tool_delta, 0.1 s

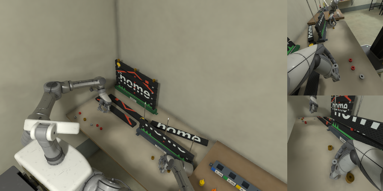R 161 1265 683, -49 87 -3, -6 0 100, 15, tips 16 29 122, 18 73 123, 7 47 80, -11 43 72. L -264 1179 1084, -29 91 -30, -88 -13 46, 5, tips 17 -35 122, 18 -66 124, 7 -47 73, -11 -45 64. Base. Camera 1270, 3 68 74, 100 -4 0

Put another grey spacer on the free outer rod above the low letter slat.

R500500501500500500499t500500500i500500500m500500500r500501500 L500499501500500500495t500497499i500503499m500500501r500500500 B500500500
